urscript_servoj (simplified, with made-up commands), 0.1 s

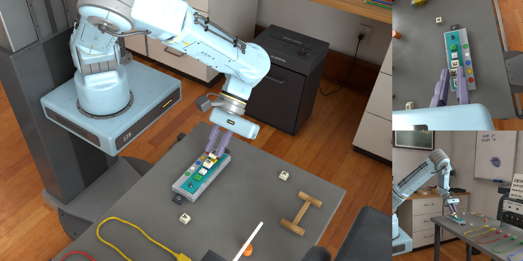R joints -144 -44 -118 121 -109 107 -58, 484 -71 881, 1 -68 -73, -100 -2 1, 15. Torso joints 426. Camera 819 -597 1529, -42 59 -69, 81 58 0
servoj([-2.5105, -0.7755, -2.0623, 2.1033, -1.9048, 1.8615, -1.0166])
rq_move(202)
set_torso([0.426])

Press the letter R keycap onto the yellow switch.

servoj([-2.5305, -0.7904, -2.0817, 2.1041, -1.9155, 1.8779, -0.9863])
rq_move(226)
